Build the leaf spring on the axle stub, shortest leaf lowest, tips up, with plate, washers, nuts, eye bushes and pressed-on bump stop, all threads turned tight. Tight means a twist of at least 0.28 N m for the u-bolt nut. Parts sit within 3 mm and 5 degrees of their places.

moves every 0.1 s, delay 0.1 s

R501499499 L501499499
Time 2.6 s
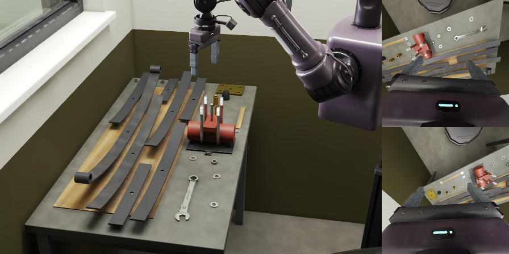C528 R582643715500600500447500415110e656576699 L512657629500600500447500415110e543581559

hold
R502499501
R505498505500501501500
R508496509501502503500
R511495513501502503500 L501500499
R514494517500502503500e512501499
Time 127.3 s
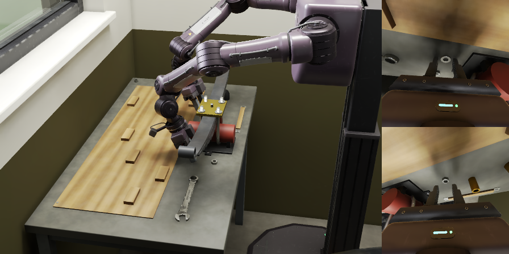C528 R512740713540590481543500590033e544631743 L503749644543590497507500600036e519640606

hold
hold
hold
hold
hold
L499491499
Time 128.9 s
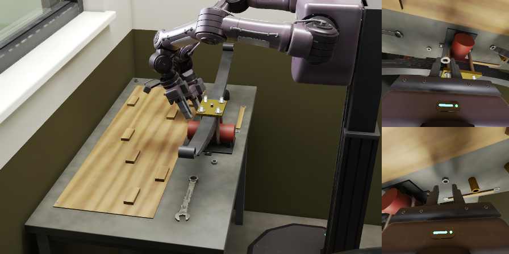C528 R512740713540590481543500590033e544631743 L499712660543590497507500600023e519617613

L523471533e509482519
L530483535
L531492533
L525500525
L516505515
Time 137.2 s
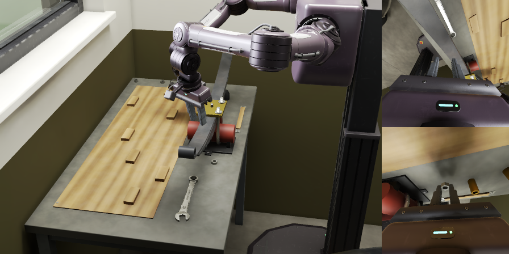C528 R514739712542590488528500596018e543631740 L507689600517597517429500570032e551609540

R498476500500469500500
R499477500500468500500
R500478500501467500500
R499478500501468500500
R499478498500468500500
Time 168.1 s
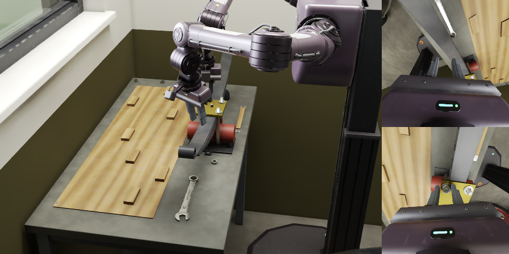C528 R513709682500600500599500514028e546603738 L507689600517597517429500570032e551609540

R501500501500443500500
R501499501500442500500e502484487
R502499500500442500500e502488491
R501499501500443500500e500496496
R502499501500443500500e499502500
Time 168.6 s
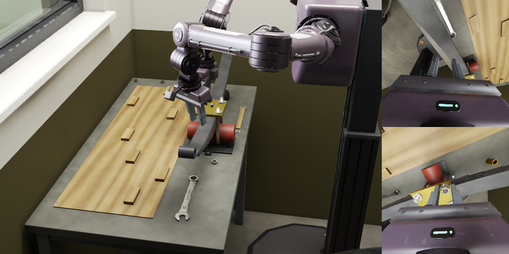C528 R513709682500600500533500594028e548595733 L507689600517597517429500570032e551609540

R501500501500442500500e499502500
R501500501500442500500e499501498
R501499500500443500500e499503500
R502499500500443500500e499501499
R502499501500442500500e499500498
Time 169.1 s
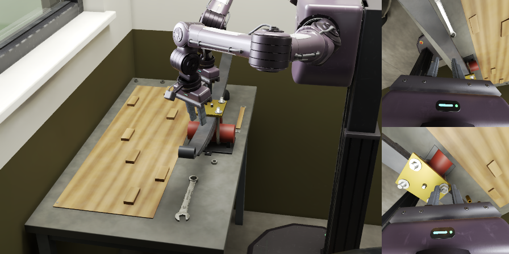C528 R513709682500600500432500573028e548596733 L507689600517597517429500570032e551609540

R501499501500442500500e499500498
R501500501500442500500e499501498
R501500501500443500500e499502500
R501499501500443500500e499501499
R501499501500442500500e499500498
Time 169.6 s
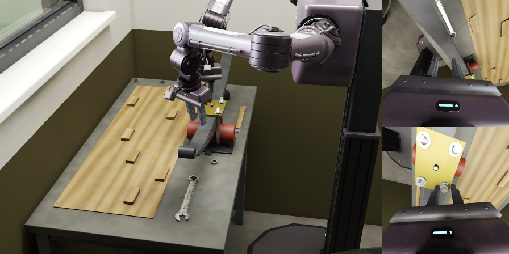C528 R513709682500600500404500473028e548595733 L507689600517597517429500570032e551609540

R502499501500442500500
R502500500500455500484
R501499500500479500500
R501499501500495500500
hold
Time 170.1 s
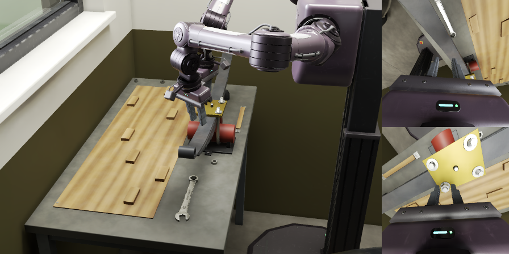C528 R513709682500600500447500415028e548592731 L507689600517597517429500570032e551609540

hold
hold
R501500500500513500500
R501500500500536500500
R501500500500552501500
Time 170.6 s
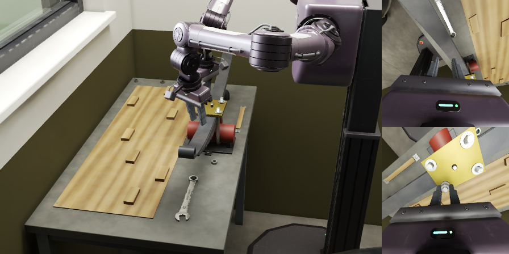C528 R513709683500600500435500424018e548593731 L507689600517597517429500570032e550609540

R501500500499558501500
R500500500499559501500
R500500499499558501500
R499500499499558501500
R498500499499559501500e498515507
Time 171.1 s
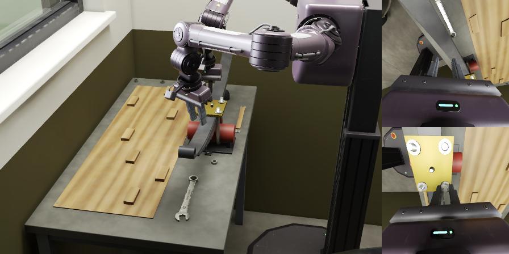C528 R513709683501600500402500521018e546602738 L507689600517597517429500570032e551609540

R498500499499559501500
R497500500500558501500
R496500500500558501500
R496500500500559502500
R496500501500559502500e499513504
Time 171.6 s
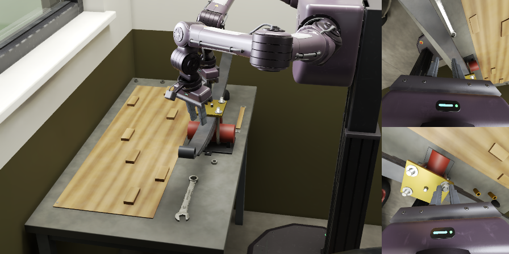C528 R514709682501600500473500596018e546610741 L507689600517597517429500570032e550609540

R495500502500559502500e500500500
R495500502500559502500
R495500503500559502500e500499499
R496500504501559502500e500498500
R496500504501558501500e499497497
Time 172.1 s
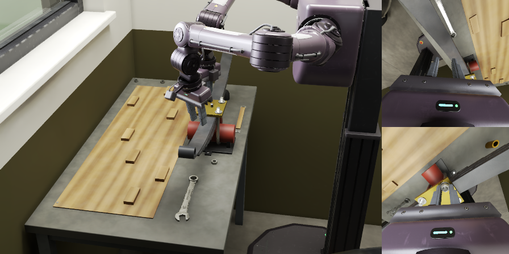C528 R514709681501600499573500568018e545613743 L507689600517597517429500570032e550609541

R497500505501558501500e499501498
R497500505501559501500e499501498
R498500505501559501500e499501498
R499500505501559501500e499498497
R499500505501559500500e499500498
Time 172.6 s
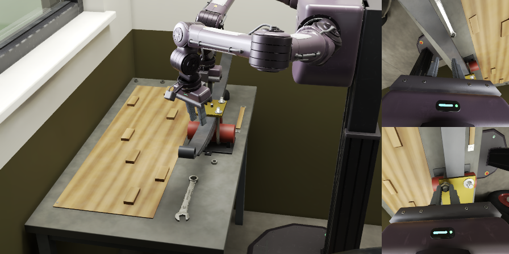C528 R513710681500600499594499467018e545613743 L507689600517597517429500570032e550609541

R500500505501558500500e499502499
R500500505501545500510e499497497
R501500504501523500500e499496496
hold
hold
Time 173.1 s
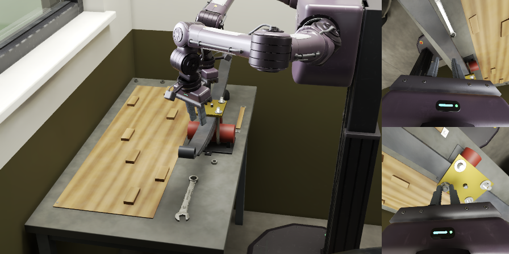C528 R513710682500600500546500411025e546612742 L507689600517597517429500570032e550609541

hold
hold
R501499500500487500500
R501499500500464500500
R502499501500448500500e500487493
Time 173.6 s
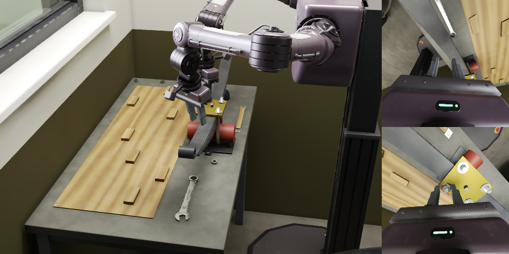C528 R512710682500600500559500420028e546611742 L507689600517597517429500570032e551609540

R502500501500443500500
R501499501500442500500e500485491
R501499501500442500500
R501499501500442500500
R501500501500443501500e501486488
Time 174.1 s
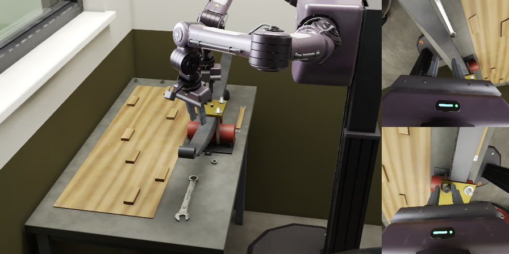C528 R512710682500600500599500514028e546603738 L507689600517597517429500570032e551609540

R501500501500443501500
R502499501500442500500
R502499500500442500500e500492492
R501499500500443500500
R501499501500443500500e499501498
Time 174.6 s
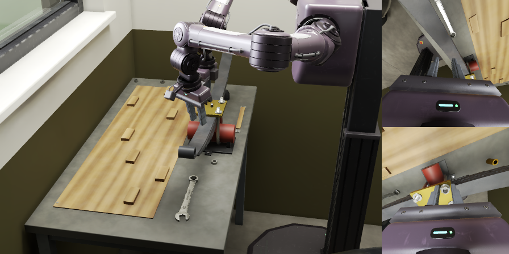C528 R513710682500600500533500594028e547596734 L507689600517597517429500570032e551609540

R501499501500442500500e499503500
R501500501500443500500e499501499
R501499501500443500500e499502500
R502500501500442500500e499501499
R502500501500442500500e499501498
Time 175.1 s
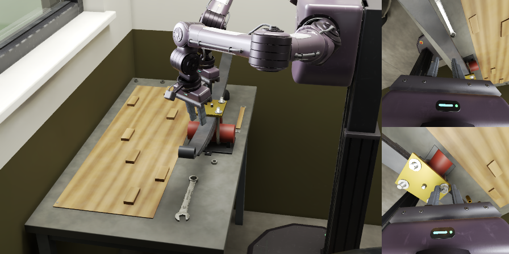C528 R512710683500600500432500573028e547596733 L507689600517597517429500570032e551609540

R501499501500443500500e499503500
R501499501500442500500e499501498
R501499501500442500500e499501498
R502500500500443500500e499500498
R502500500500443500500e499500497
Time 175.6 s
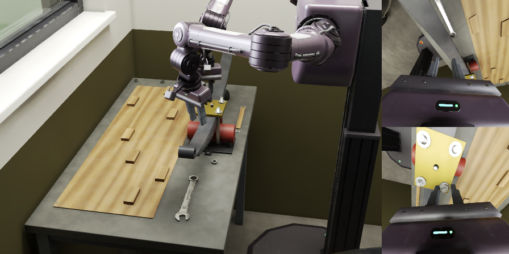C528 R512710683500600500404500473028e547595733 L507689600517597517429500570032e551609540

R501499501500442500500
R501499501500455500472
R501499501500479501500
R502500501500495500500
hold
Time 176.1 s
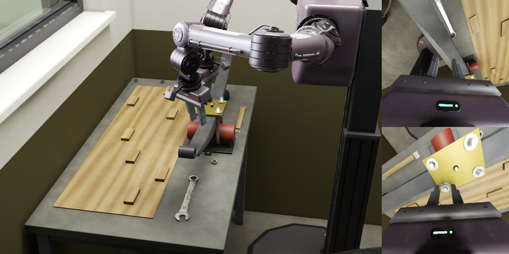C528 R513710682500600500447500415028e548593731 L507689600517597517429500570032e551609540

hold
hold
hold
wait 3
R501499501500522500500
R501499500500544500500
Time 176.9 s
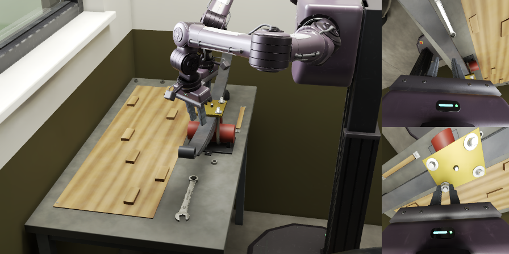C528 R513710683500600500447500415018e548593731 L507689600517597517429500570032e551609540

R501499500500552500500
R501499500500552501500
R500499499500552501500
R500499499499553501500
R499499499499553501500
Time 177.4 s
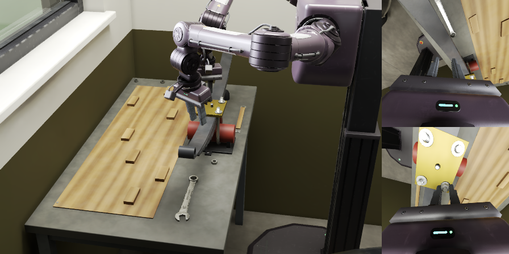C528 R513710683500600501400500490018e547600736 L507689600517597517429500570032e551609540

R498499499499553501500
R498499499499552501500e498512504
R497499500500552501500
R496499500500553501500
R496499500500553501500
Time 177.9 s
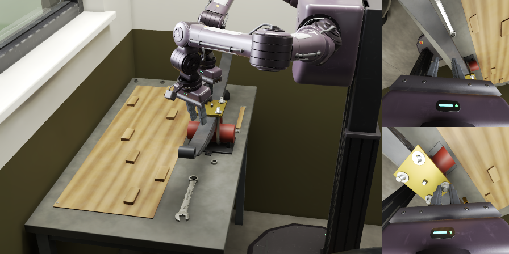C528 R514710683501600500437500578018e546607740 L507689600517597517429500570032e550609540

R496499501500553502500
R495499501500553502500e499509502
R495499502500553502500e500498499
R495499503501553502500e499500498
R495499503501553501500e499499498
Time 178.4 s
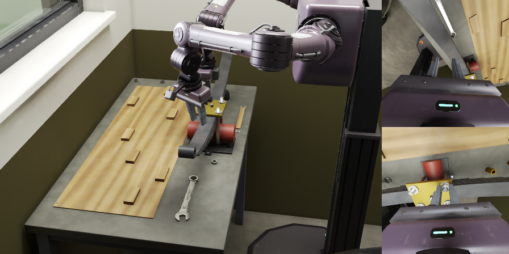C528 R514710682501600499531500595018e545612742 L507689600517597517429500570032e550609541

R496499504501554501500e500499500
R496499504501554501500e499499497
R497499505501552501500e499500497
R497499505501543501500e499501498
R498499505501533501500e499503499
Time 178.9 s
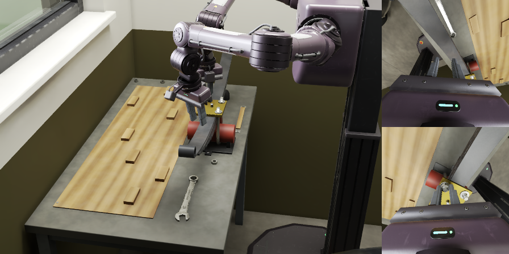C528 R513710681501600499596499527018e545613743 L507689600517597517429500570032e550609541

R498499505501528501500e499497497
R498499505501526501500e499495496
R499499505501517501500e499497496
Re499499497
hold
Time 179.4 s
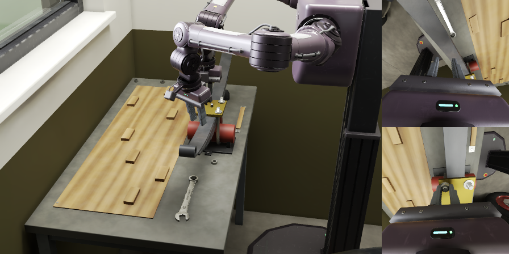C528 R513710681500600499598499480018e545612743 L507689600517597517429500570032e550609541

hold
hold
R499499505502501501511
hold
hold
R500499504
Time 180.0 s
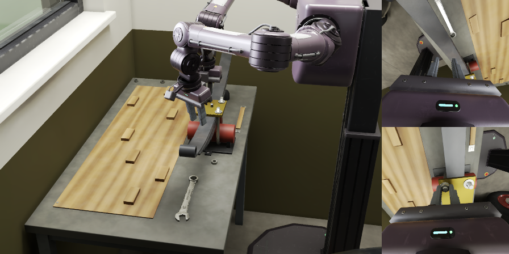C528 R513710682500600499598500479022e545612742 L507689600517597517429500570032e550609541

hold
hold
hold
hold
hold
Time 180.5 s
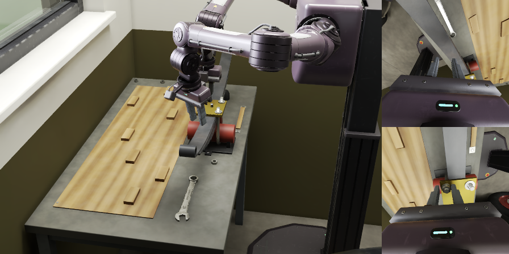C528 R513710682500600500598500478029e545612742 L507689600517597517429500570032e551609540

R502487503499499500500 L511508503
R503474508499498500500 L522519504
R509474522497493500500 L531528504
R515482538495487501500 L535533504
R518487548494485501500 L537536506500499500500
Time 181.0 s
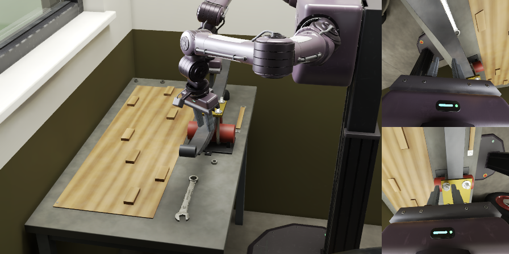C528 R514702687500600498599500484029e550608748 L514697601517597517429500570032e553613538

R518488550494485500500e542497543 L536538507500497500500
R518489549494485499500e543497536 L531541507501492500500e508522493
R517489547495485499500 L526544506502487499500e507525494
R518489547495486499500 L520547506503481499500e505521495
R518489547495485499500 L513547508504476499500e504517499
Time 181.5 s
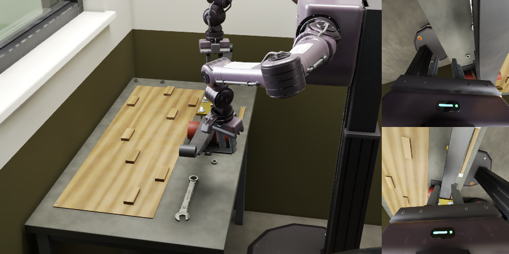C528 R522695713502599487599500512029e573606772 L532719605516597520421500561032e558624533

R518489547495485499500 L507541511504472500500e504515498
R517490544495486498500 L502533513504469501500e503513499
R514492536496488498500 L498523515505467501500
R510494525497491499500 L496515517505467502500
R506496513 L495510517505467503500
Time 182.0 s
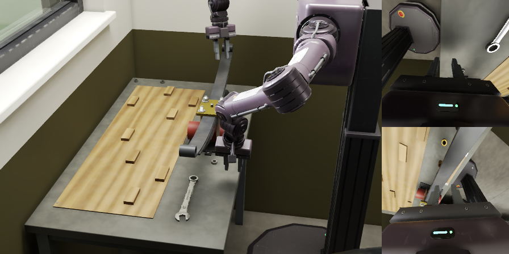C528 R531690737509597478593500537029e592609781 L535740611502595533401498512032e561632532

R503498504500498500500 L495506518505467503500
L495503518505468503500
L494500518505468504500
L494499518504468504500
L494498518504468504500e480516515
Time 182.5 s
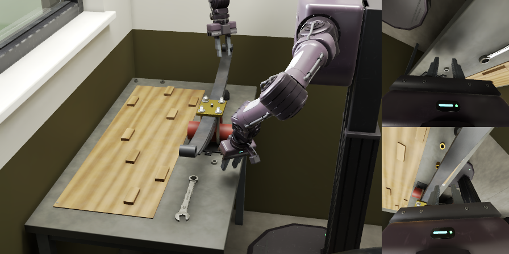C528 R532689741510597477591501541029e594610782 L532743621475591533413494451032e558637534

L494496517505468504500e479517518
L495496517505467504500e478521521
L495496517504467504500
L495496516504468504500
L495495515504470504500
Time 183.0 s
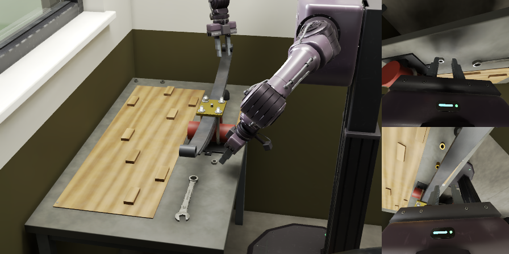C528 R532689741510597477591500541029e594610782 L528742631452586517458495409032e547648544

L496496514504471504500
L498497510503476503500
L499498506502482502500
L499499503501490501500
hold
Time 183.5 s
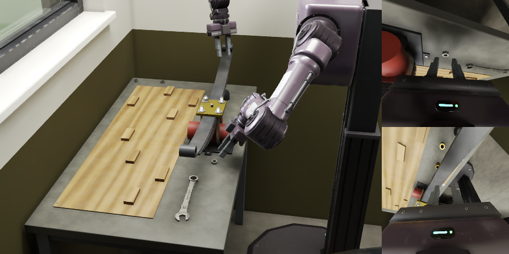C528 R532689741510597477591501541029e594610782 L526740638444583496506499400032e553670553

hold
hold
L501499499
hold
R501499498
hold
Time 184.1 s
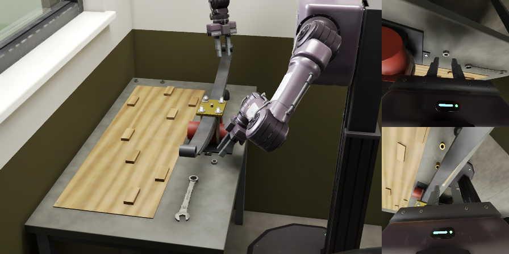C528 R532689741510597477591500541029e594610782 L525740638444583495508499400032e554671554

hold
hold
L495507498500499500500
R501499499 L490515498
L489517498500499500500
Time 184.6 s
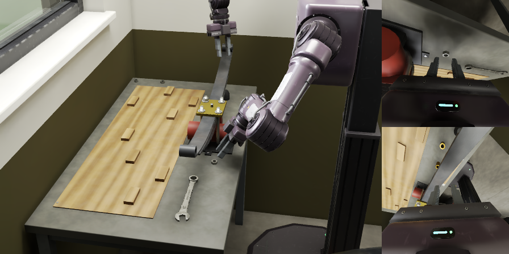C528 R532689741510597477591501541029e593610782 L524742638444583494509499400032e553671554

L490515498
L493512498
L495509499
L498505499
hold
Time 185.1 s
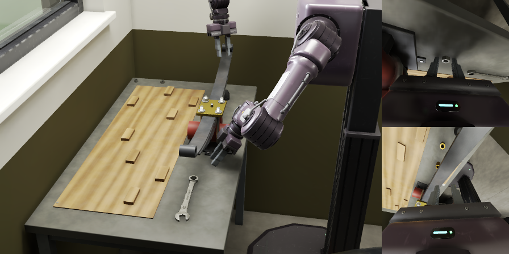C528 R532689740510597477591500541029e593610782 L519749637444583494510499400032e550671557

hold
L500501499500500500468
hold
hold
hold
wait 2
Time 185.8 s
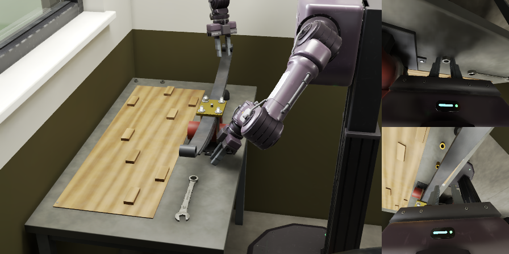C528 R532689741510597477591501541029e593610782 L519749638444583494510500400019e550671557

hold
hold
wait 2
L505492498
L509482498500501500500
L513478500500506500500
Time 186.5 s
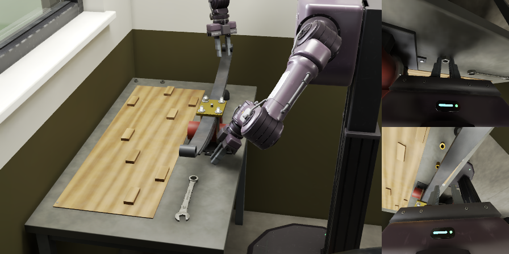C528 R532689741510597477591500541029e593610782 L519748638444583494510500400018e551671556

L515479502500513501500
L512485503500520501500
L508492502500525500500e475457493
L507496501500528499500e479454492
L507497500500531499500e490459489
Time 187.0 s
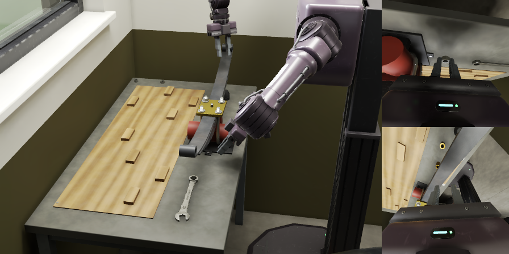C528 R532689741510597477591501541029e593610782 L525739639444582510481499402018e544658552

L508495501500533500500e509473480
L509490503500533500500e522484474
L507483504500533500500
L505476507500533500500
L503466510500532500500
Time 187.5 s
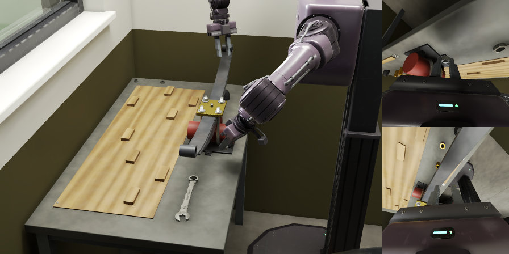C528 R532689740510597477591501541029e593610782 L529734641461583540428499430018e549642541

R500500500 L502456513500529500500
L501451514500526500500
L499450516499524500500e487478507
L495456522499519500500e476479516
Re498498499 L491466530499513500500e468482527
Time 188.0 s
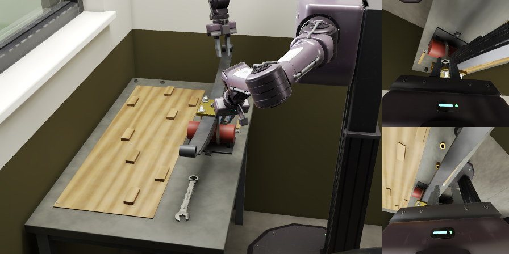C528 R532689740510597477591500541029e593610782 L529711648486583555403499477018e549630539

L490481530500508500500
L492496523
L496503513
L499502504
hold
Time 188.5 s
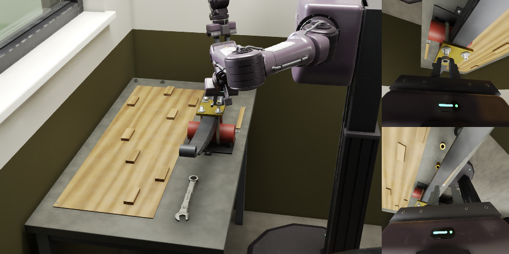C528 R531689741510597477591500541029e593609782 L524703661494583555400499490018e537626550

hold
hold
hold
hold
L500500499
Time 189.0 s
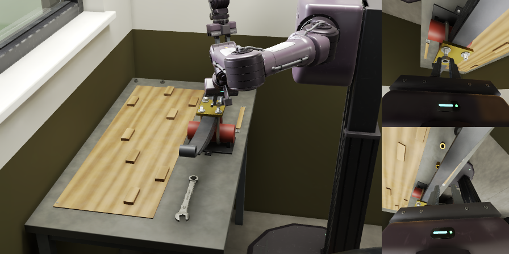C528 R532689740510597477591500541029e593609782 L524703661494583556400499490018e537626550

L500500498
hold
hold
hold
L501501500
L501503499
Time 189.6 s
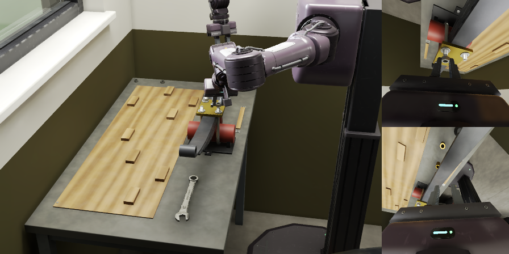C528 R532689740510597477591500541029e593609782 L524703660494583556400499490018e537626550

L501505498
L501505498
L501505499
L501505499
L501506499
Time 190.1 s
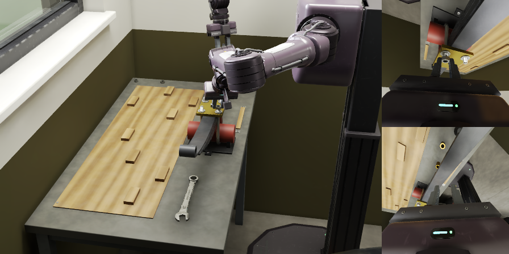C528 R532689740510597477591500541029e593609782 L524706660494583556400499490018e537627550

L501504499
hold
hold
L500501499500500500511
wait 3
L501501499
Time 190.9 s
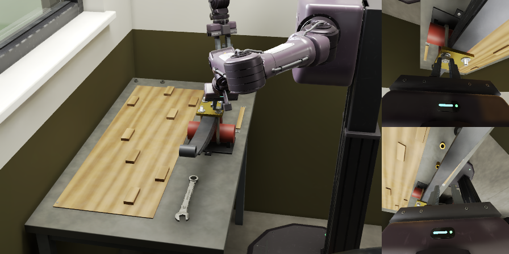C528 R532689740510597477591501541029e593609782 L524707660494583556400499490022e536628550

hold
hold
hold
hold
hold
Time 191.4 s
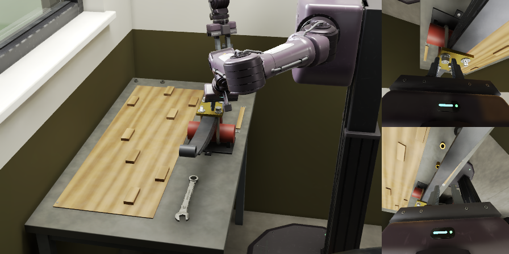C528 R532689740510597477591500541029e593609782 L524707660494583556400499490029e537628550

L500500499492485497500
L500501498483470495500
L500501498480465494500
L499501498481463491500
L500500498482461488500e477484562
